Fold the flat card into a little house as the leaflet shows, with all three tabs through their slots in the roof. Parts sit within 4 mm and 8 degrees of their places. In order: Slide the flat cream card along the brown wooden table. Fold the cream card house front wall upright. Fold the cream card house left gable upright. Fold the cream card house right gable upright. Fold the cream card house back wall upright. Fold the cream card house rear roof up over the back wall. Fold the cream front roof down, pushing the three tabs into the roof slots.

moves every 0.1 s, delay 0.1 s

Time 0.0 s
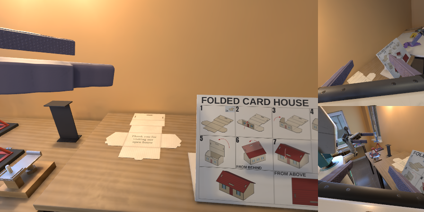C525 R548523279407522530536539585128e622582265 L476508310570518569566518427128e380554267 E494525

hold
B500500497
B500500490
B500500481
B500500471
L501500500 B500500461
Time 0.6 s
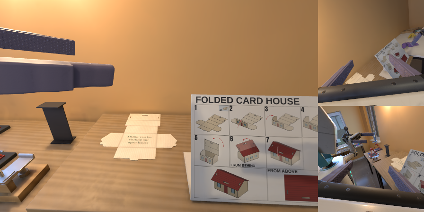C525 R548523279407522530536539585128e621582266 L476508310570518569566518427128e380554265 E494525

B500500452
R501500500 B500500445
B500500438
B500500432
R500500499 L501500500 B500500427
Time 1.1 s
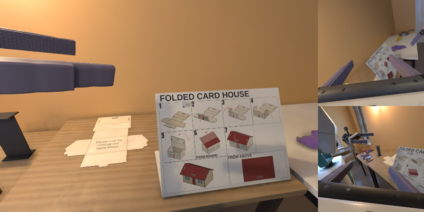C525 R549523279407522530536539585128e620582268 L476508310570518569566518427128e379554264 E494525

B500500423
B500500421
B500500420
B500500419
B500500420
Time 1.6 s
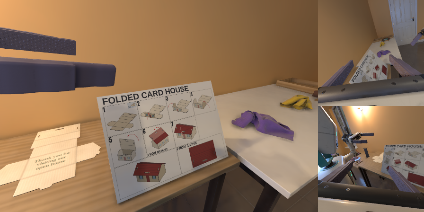C525 R549523279407522530536539585128e620582269 L476508311570518569566518427128e379554263 E494525

B500500423
R500500500 B500500427
B500500432
B500500438
B500500444
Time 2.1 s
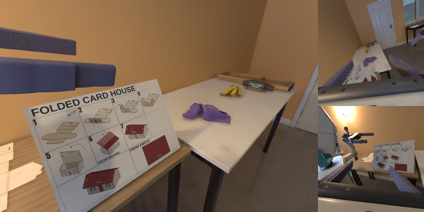C525 R549523279407522530536539585128e621582268 L476508311570518569566518427128e379554264 E494525

L499500500 B500500452
B500500461
B500500470
R499500501 B500500479
L499500500 B500500489
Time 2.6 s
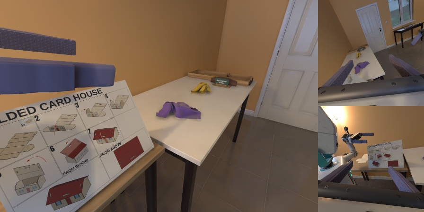C525 R549523279407522530536539585128e621582266 L476508311570518569566518427128e380554266 E494525

B496500499
B485500509
B470500517
B456499525
L499499497 B447498530
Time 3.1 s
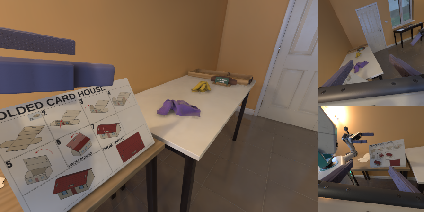C525 R549523279407522529536539585128e622582266 L476508311571518569566518427128e381554270 E494525

R500500499 B444498532
B446499530
B455499525
B468499518
L501501503 B484500510
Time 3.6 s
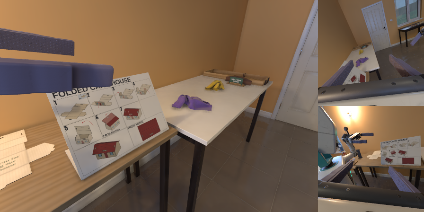C525 R548523279407522530536539585128e622583266 L475508310570517569566518428128e380554270 E494525

L501501503 B497500506
B504500511
B506500523
L499500499 B507500535
B508500546
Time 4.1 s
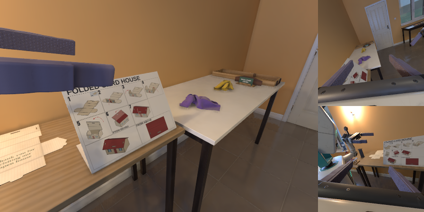C525 R548523279407522530536539585128e622582263 L476508310570518569566518427128e381554268 E494525

B510501556
B511501564
R499500501 B512501569
B513501574
L499500500 B514501577
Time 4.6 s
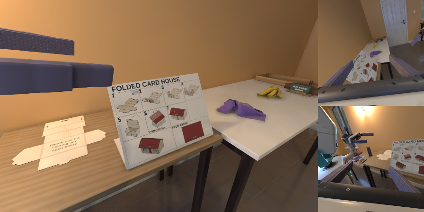C525 R548523279407522530536539585128e623582261 L475508310570518569566518427128e382554269 E494525

R499500500 B515501578
B514501576
B513501573
B512501568
B512501561
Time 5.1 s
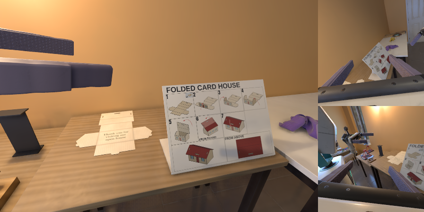C525 R548523279407522529536539585128e623582261 L475508310570518569566518427128e382554269 E494525

L501500500 B510500553
B508500544
R501500499 B506500533
B504500522
L501500500 B502500510
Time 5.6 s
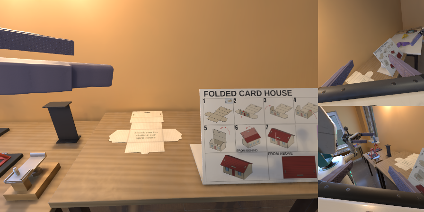C525 R548523279407522530536539585128e622582264 L475508310570518569566518427128e381554267 E494525

R501500499
L501500500
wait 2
E500501
E505514
E514541
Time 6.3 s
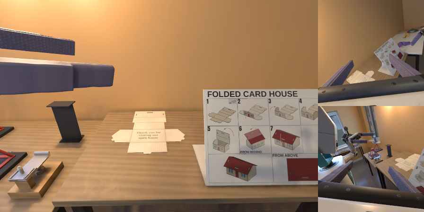C525 R548523279407522530536539585128e622582265 L476508310570518569566518427128e380554267 E494525

E524570
E529585
E526577
E517550
hold
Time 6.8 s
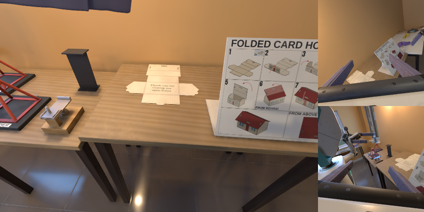C543 R553517276411522540545539580128e625577253 L484502315577518561558518421128e385548282 E501544

hold
hold
hold
hold
hold
R495503510499502499462 L498508502497499500460
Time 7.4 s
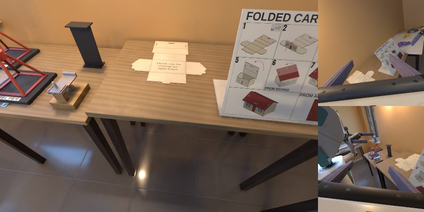C548 R555516275412522542548539579128e625575251 L487501316579518558556518419128e386547286 E502549

R490505522498503497500 L495517505493498500460
R485508534496505495500 L492527507488497500460
R481510542495507494500 L490533508485497500500
R478511546496508494500 L489537508484497501460
R476513545496507494500 L488538508484496501460
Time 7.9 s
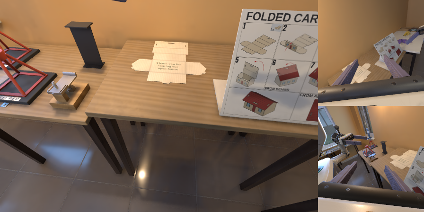C548 R547520291418532547557540572090e629569248 L483514319577529557559502419088e383551282 E502549

R477515539496507494500e515459493 L490536506485496500460
R478516533496507495500e507469507 L491532503486497500460
R477518531497507496500e496481525 L491532501486497501460
R473521532496507495500e487491543 L490535501485497501500
R470525532496507494500 L490537499485496501500
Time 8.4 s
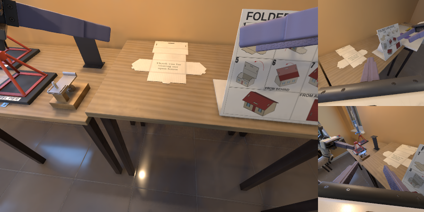C548 R534529310428544553569538561090e634551251 L478532321573545552564481426000e379557274 E502549

R469529530495508493500 L490538497484496500500
R471534527495508493500 L490538495483496500500
R473539525494509492500 L490538493483496501500
R475541524493510492500 L491537491483496501500
R478539527493511491500 L491536489483496500500
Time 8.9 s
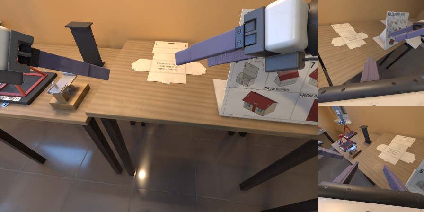C548 R519548325443559557582534547090e620551276 L473553319569559541570461440000e375561265 E502549

R481537533493511490500 L491535488484496500500
R484533538493510490500 L492533487484497501500
R487529542493510490500 L493532486483497501500
R491528544493511490500 L493530485483496500500
R493527545493512490500 L492529484483496500500
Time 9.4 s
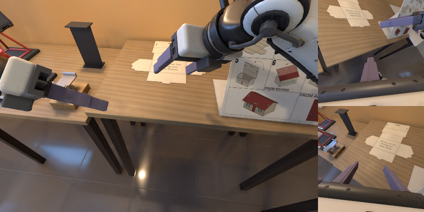C548 R510566345467576556594522526090e600550293 L468572312567570525573445460000e371561256 E502549

R495525546493512490500 L493527484483496501500e498502492
R498524546493511490500 L494525485484496501500e499503494
R501522544493511490500 L494522487485496500500
R502519539494510491500 L494519488486497500500
R502514530495508493500 L495514491489498501500
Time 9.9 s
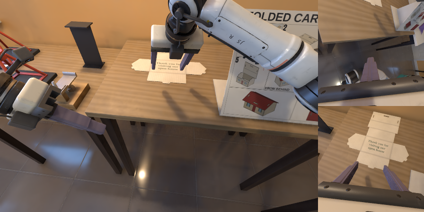C548 R509579369494587549600506503090e578546302 L465585304565575508575436484000e370562251 E502549

R501509520497505496500 L497509494493499501500
R500503510499502498500 L499504497
R500500503
hold
hold
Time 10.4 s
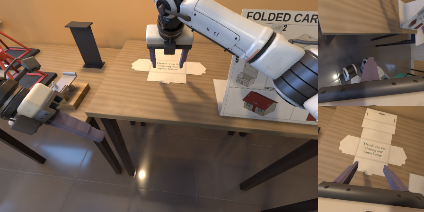C548 R510582376502589545600500497090e567543304 L464589302565576502576436491000e369562250 E502549

R501511504
R502522508
R503529511
R502527511
R501522509
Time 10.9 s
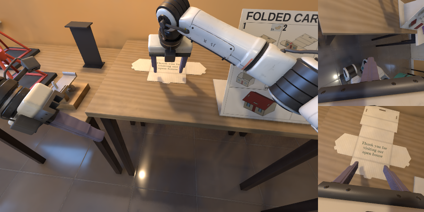C548 R510592380502589545600500497090e567546304 L464588302565576503576436490000e369562250 E502549

R500515507
R500508504
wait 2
R501504500
R500505499
R499506490
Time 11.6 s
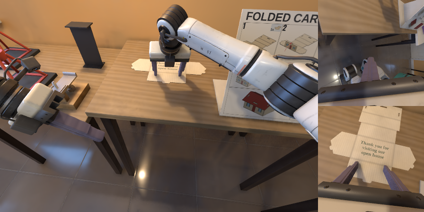C548 R511596382501589545600500497090e566549304 L464588302565576503576436490000e369562250 E502549

R497506479
R495506465
R494506457498500500500
R493506452
R492506449
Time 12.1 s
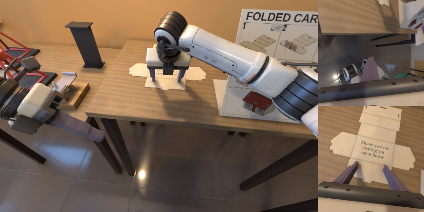C548 R508596370501588547600500497090e572552303 L464588302565576503576436490000e369562250 E502549

R492506448497500500500
R492506449
R493506452497501500500e501499500
R494506455e501488502
R496506464e502486502
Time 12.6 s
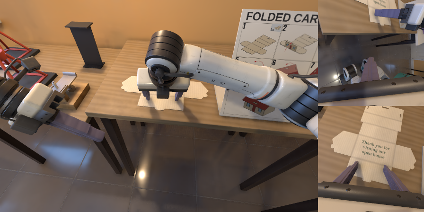C548 R504596344501589546600500497090e575554302 L464588302565576503576436490000e369562250 E502549

R498504474e501486502
R499497485e501483502
R500489496e499482502
R502487514
R504492529500500500500
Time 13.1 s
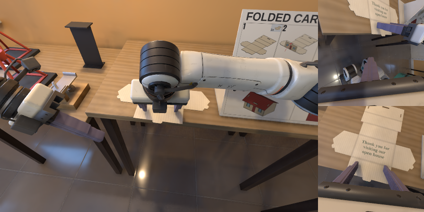C548 R503594333501589545600500497090e576545303 L464589302565576503576436490000e369562250 E502549

R505495542502500500500
R506496550503500500500
R506499553503500500500
R506503551504499500500
R505506541
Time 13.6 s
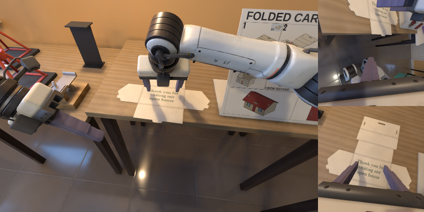C548 R505592356502588547600500496090e575542303 L464588302565576503576436490000e369562250 E502549

R504509529503500500500
R501512516
R499513503
R498508491500500500500
R497506479498500500500
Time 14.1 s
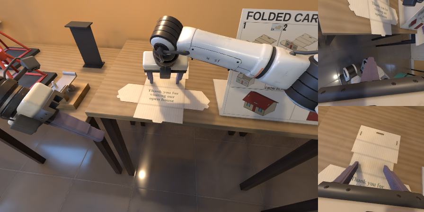C548 R507596369502586550600500497090e573544303 L464588302565576503576436490000e369562250 E502549

R495506467497500500500
R494506459496500500500
R494506456495500500500
R494506458495500500500
R495506466496500500500
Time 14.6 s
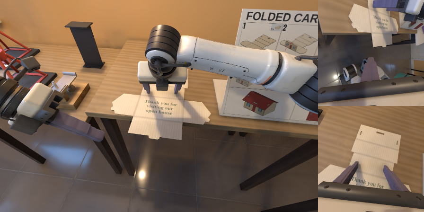C548 R504596353501588548600500497090e576545303 L464588302565576503576436490000e369562250 E502549

R497505475496500500500 L501501500
R498497485 L503503500
R500489492 L506505499
R505487489 L508507497
R511494481498500500500 L510509497500499500500
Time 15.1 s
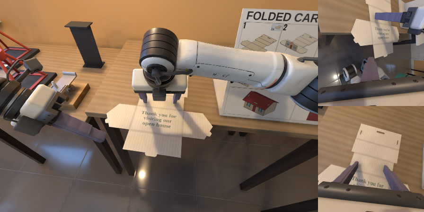C548 R502594342501590544600500497090e575544303 L465589301565576502576436491000e370563251 E502549

R511504482 L510509497
R507511487 L509508497
R503514493 L508507497
R501512498 L506506498
R501508500
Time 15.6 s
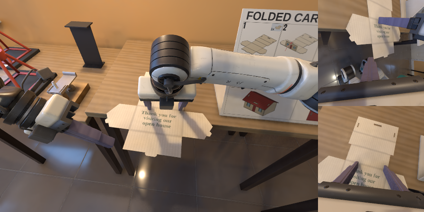C548 R506596334501590543600500497090e580546302 L470594300565576503576436491000e372566252 E502549

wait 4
L500500501
hold
hold
L505510504500502500500
L510520507500503500500
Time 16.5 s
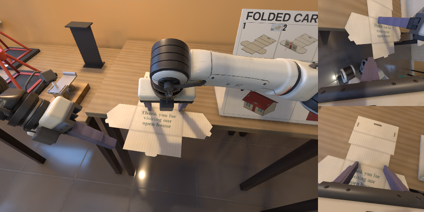C548 R506596334501590543600500497090e580547302 L471595300565576503576436491000e372567253 E502549

L516525506500502500500
L518523502500501500500
L515509497
L509492495
L506479496
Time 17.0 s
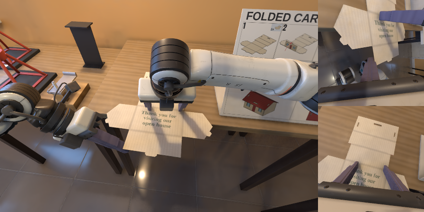C548 R506596334501590543600500498090e580547302 L478604301565576501576436489000e378576257 E502549

L508472499
L509472505
L509474511
L509477518
L510480524
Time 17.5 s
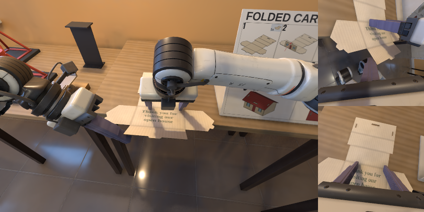C548 R507596335500590544600501498090e581547302 L481591303564577501576436489000e381574266 E502549

L510486527
L508492529
L505500530
L504508528
L503512524
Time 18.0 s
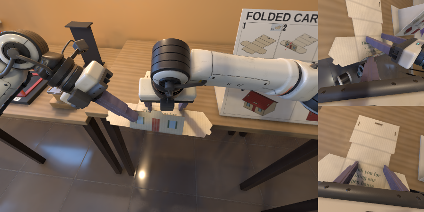C548 R506596335501590544600500498090e580547302 L485587317565576500576436489000e389574278 E502549

L502513519
L501508511
L500502503
L498493492
L497487483
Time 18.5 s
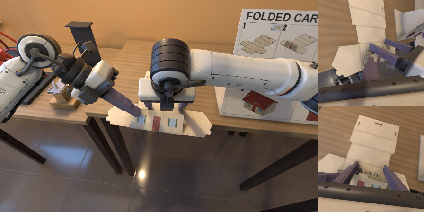C548 R506596335501590544600500497090e580547302 L486590323565576501576436489000e393575280 E502549

L494488474
L491492469500500500540
L486499469500500500540
L480504474501499500540
L467505491504497499540e470490457
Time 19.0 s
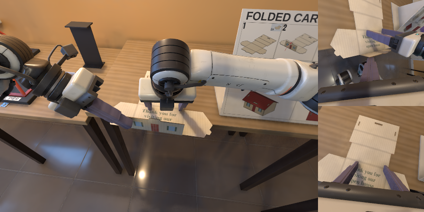C548 R506596335501590544600500497090e580547302 L480586308565576502576436489010e384573272 E502549

L457503508506495499529e469483453
L459508524504496499500e481487469
L468514534
L479514531500500500500
L486511522
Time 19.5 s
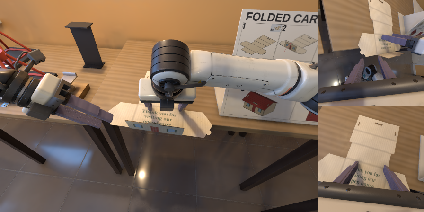C548 R506597335501590544600500497090e580547302 L461591317566575511575435489050e373568255 E502549

L493506512
hold
L500501501
hold
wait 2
R500498499498500500460
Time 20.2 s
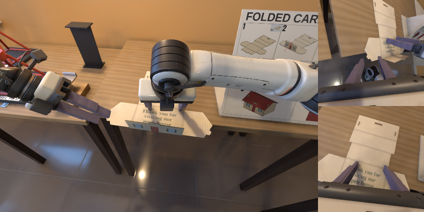C548 R506597335501590544600500497090e580547302 L459593321565575511576436488050e374569257 E502549

R501490499498500500460
R505487501500496500460
R510491501500492500500 L501501500
R514497501500489500500 L508508502
R515502500500488500471 L515516504500501500500
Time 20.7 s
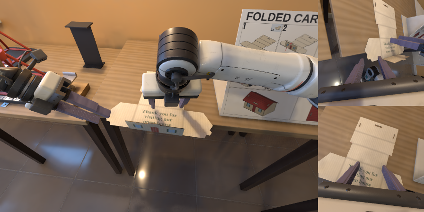C548 R509593334499591542600500503069e583545301 L459593321565575511576436488050e374569256 E502549

R512507500500490500500 L519520504
R507510500500493500500 L520516503
R503512500 L513495502
R501512500 L506473501500500500490
R500508500 L506465503500500501500
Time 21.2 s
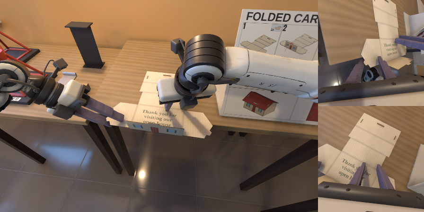C548 R514596334492591542598500519040e593547297 L467599323565575510576436488050e379575261 E502549

L512467506500500501480
L519471509
L525476510
L532482506500500498500
L536488501499500495500
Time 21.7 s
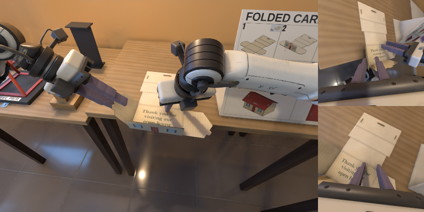C548 R514597335492590543598500519040e593547297 L475582326564576510576437488030e386571275 E502549

L538498497499500492500
L537507495499500491500
L533517495499500493500
L527523496499500496500
L519525497500500498500
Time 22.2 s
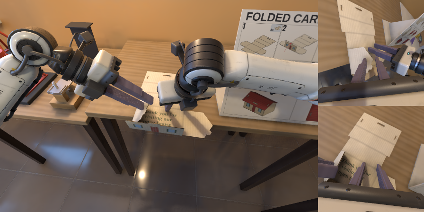C548 R514597335492590543598500519040e593547297 L495582325573568509569428489030e395577281 E502549

L512522498
L505513499
hold
hold
hold
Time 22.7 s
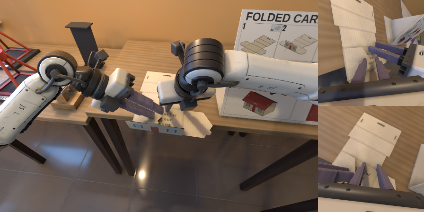C548 R514597335492590543598500519040e593547297 L500591324574567509567427489030e397582279 E502549

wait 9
L500500501
L496492502500500503500
L491482502501500506500
L486478503502500510500
L482481504502500514500
L482487504502500516500e509476522
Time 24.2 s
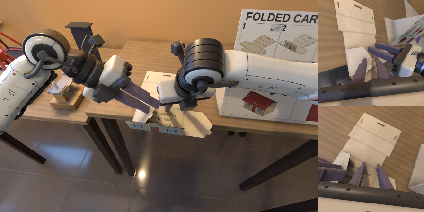C548 R514597335492590543598500519040e593547297 L496583324566575511575435487030e398576284 E502549

L482492503502500517500
L483496503502500517500
L484498503503500517500e505473515
L485501504503500516500e503469513
L485503504502500516500e502470511
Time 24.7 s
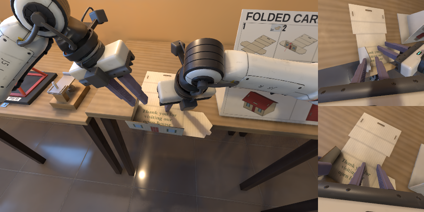C548 R514597335492590543598500519040e593547297 L487580326539591515592463485030e401563294 E502549

L488504503502500514500e503474509
L491503502502500510500e500478505
L495502501501500505500e499487502
L498501501500500502500
hold
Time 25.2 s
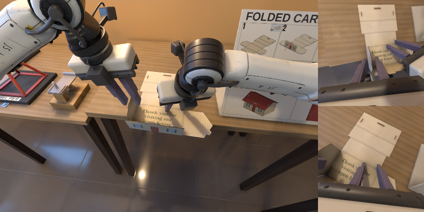C548 R514597335492590543598500519040e593547297 L482581327522596518597481484030e402550298 E502549

hold
R500499500 L500500500
R501491499498500501510 L500501500500500500500
R507487495498502505500 L500502501503500502500e501493501
R514489489497504509500 L500504503506500505500e501486502
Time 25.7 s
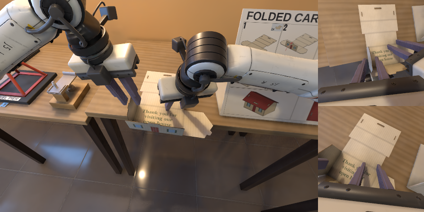C548 R514594334491591541598502519040e593546297 L482581327521596518597482484030e402550297 E502549

R518492485496505513500 L500506504509499508500e504486504
R519492483495506515500 L500508505510499510500e510487507
R520492482495506515500 L500507504509500509500e509488506
R520493483495505515500 L500504503507500506470e507490504
R520496483495505515500 L500501502504500503500e503493502
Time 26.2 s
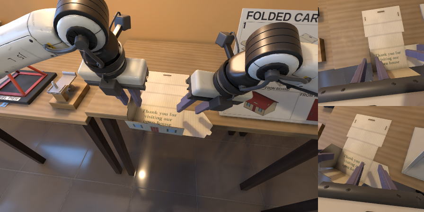C548 R524589325472589536596527507050e611549285 L481584329507594534599499483030e405543300 E502549

R520501482494506515500 L500501501
R520505482494506515500
R519507483495505515500
R519508484496505514500
R517507485496505513500
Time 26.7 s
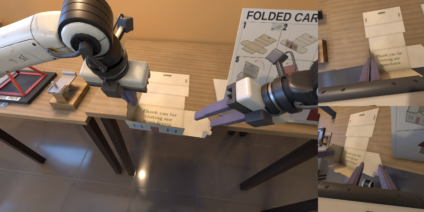C548 R535590316451581532584554494050e630551260 L481584329505593536599501483001e406541300 E502549

R513505488496503510500
R509503492497502507500 L500500500500500500540
R505502497 L500500500500500500540
L500500500500500500540
R500501500500500500500 L500500500500500500540
